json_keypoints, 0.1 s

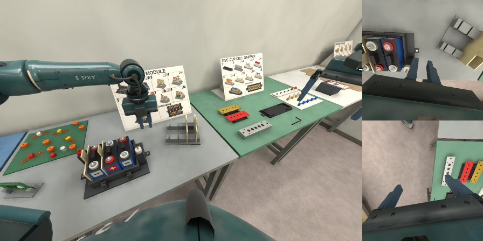R 451 -387 297, -1 -1 -100, 71 70 -1, 110. L 452 184 163, -1 -1 -100, 33 -94 0, 22. Base. Camera 113 8 496, 75 8 -66, 10 -99 0
{"right": {"points": [451.6, -386.1, 416.9, 404.5, -432.5, 297.6, 497.3, -341.5, 296.3]}, "left": {"points": [452.7, 184.9, 282.8, 459.0, 164.4, 162.9, 445.1, 204.0, 162.8]}, "base": [0.0, 0.0, 0.000]}

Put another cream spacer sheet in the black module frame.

{"left": {"points": [487.6, 138.3, 283.8, 492.5, 116.4, 164.1, 481.5, 156.8, 163.6]}}
